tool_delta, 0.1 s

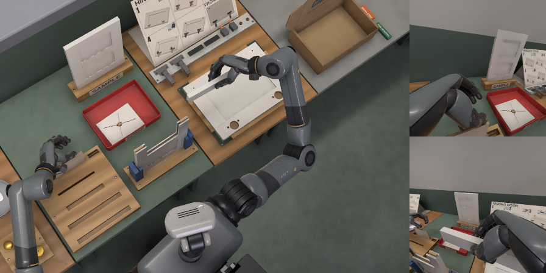R 165 1569 764, -51 78 -36, -61 -4 79, 8, tips 17 33 123, 25 58 124, 6 57 124, -13 56 120. L -312 1762 590, 55 72 41, 57 3 -82, 30, tips 17 -23 124, 26 -70 125, 6 -70 125, -15 -71 121. Base. Camera 1929, 8 94 34, 100 -8 0

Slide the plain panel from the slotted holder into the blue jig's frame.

R500500500500500500492t504533485i498480490m500485492r500496499 L473514479502501502500t500500500i500500500m500500500r500500500 B500500500
